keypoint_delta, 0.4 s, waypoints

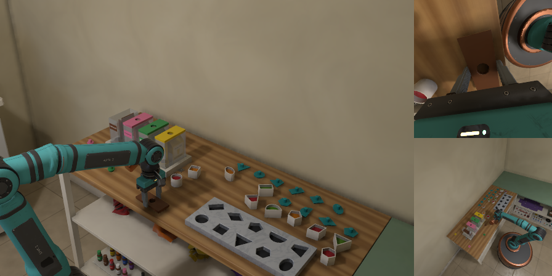R -197 1081 1383, 0 100 0, -67 0 -74, 57. Base. Camera 1103, 1 50 87, 100 -2 0

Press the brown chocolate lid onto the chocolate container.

R484383543501499485501499513 B500500500
